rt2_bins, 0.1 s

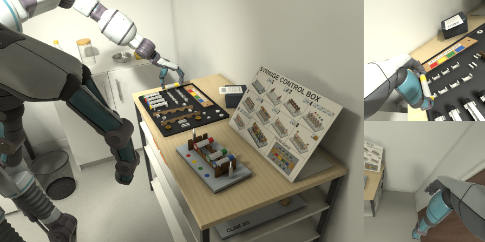R 591 -364 534, 0 0 -100, 100 0 0, 119, tips 21 -14 152, 30 130 154, 6 130 155. L 459 811 58, 0 1 -100, -85 -53 -1, 80, tips 21 -8 153, 34 -109 155, 9 -109 154. Base. Camera 769 -581 729, -16 82 -54, 99 14 -7

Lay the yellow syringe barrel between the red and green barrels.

0 128 128 128 128 128 128 0 128 128 128 128 128 128 128 128 128 129 126 142 128 128 128 115 128 128 128 128 128 128 128 128 128 128 128 128
